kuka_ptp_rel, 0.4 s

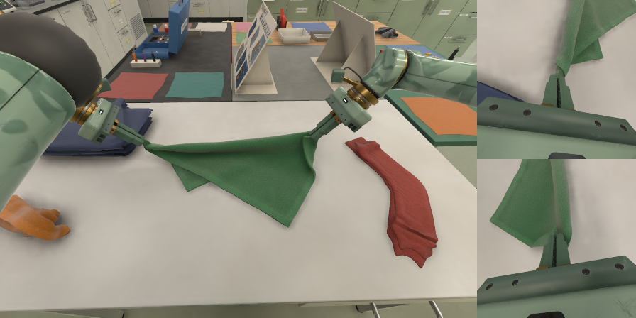R joints 110 44 -108 73 -70 82 -101, 595 -212 922, -6 57 -82, 99 10 0, 3. L joints 118 -11 125 79 -49 -117 -103, 588 280 907, 11 -63 -77, -99 -17 0, 3. Torso joints 238. Base. Head 0 48. Camera 189 0 1270, 67 0 -74, 0 -100 0

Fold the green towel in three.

R: PTP_REL {A1 -3.78, A2 -6.71, A3 -1.24, A4 -12.76, A5 2.73, A6 1.70, A7 -7.49}
R: GRIP(0.0)
L: PTP_REL {A1 -7.03, A2 4.02, A3 0.34, A4 -13.07, A5 0.87, A6 4.20, A7 3.40}
L: GRIP(0.0)
